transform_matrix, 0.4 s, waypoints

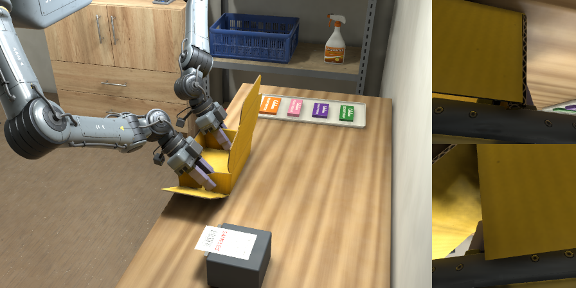R 470 -64 37, 71 0 -70, 1 100 1, 25. L 456 146 25, 56 0 -83, 1 100 1, 14. Base. Camera 806 -1051 784, -26 81 -52, 95 30 -2
right matrix: -0.701 0.008 0.713 0.470 0.015 1.000 0.004 -0.064 -0.713 0.014 -0.701 0.037; gripper: 0.025
left matrix: -0.829 0.012 0.559 0.456 0.016 1.000 0.003 0.146 -0.559 0.012 -0.829 0.025; gripper: 0.014
base: 0.000 0.000 0.000

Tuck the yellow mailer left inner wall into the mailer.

right matrix: -0.697 0.009 0.717 0.469 0.014 1.000 0.001 -0.066 -0.717 0.011 -0.697 0.035
left matrix: -0.810 0.015 0.586 0.456 0.025 1.000 0.009 0.147 -0.586 0.022 -0.810 0.007; gripper: 0.012
